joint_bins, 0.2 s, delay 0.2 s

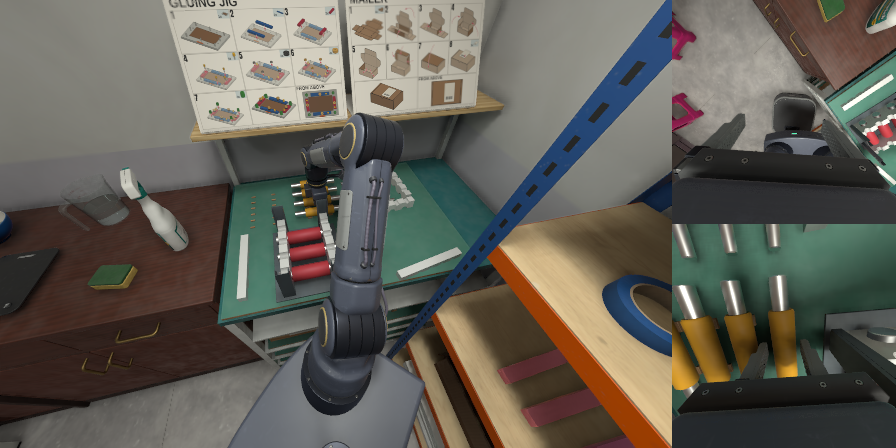R joints 48 24 9 86 -22 58 105, 383 -540 41, 0 0 -100, -70 71 0, 46. L joints -27 25 0 49 -19 114 20, 458 145 392, 0 0 -100, 0 -100 0, 110. Torso joints 477. Base. Head -58 49. Camera 14 -68 638, 35 -56 -75, -85 -53 0

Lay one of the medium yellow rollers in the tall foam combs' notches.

128 128 128 128 128 127 128 106 128 128 128 128 128 128 128 255 128 128 128 128 128 128
